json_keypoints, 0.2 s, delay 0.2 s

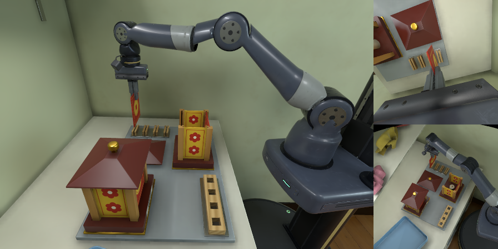R 650 -266 193, 0 0 -100, 99 -15 0, 2. Base. Camera 563 449 477, -15 -85 -50, -99 15 4
{"arm": {"points": [649.6, -266.4, 313.0, 639.0, -264.4, 193.0, 660.6, -267.7, 193.0]}, "base": [0.0, 0.0, 0.000]}

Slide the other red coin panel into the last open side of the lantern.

{"arm": {"points": [591.5, -213.3, 366.7, 581.5, -211.5, 246.7, 601.4, -214.5, 246.7]}}
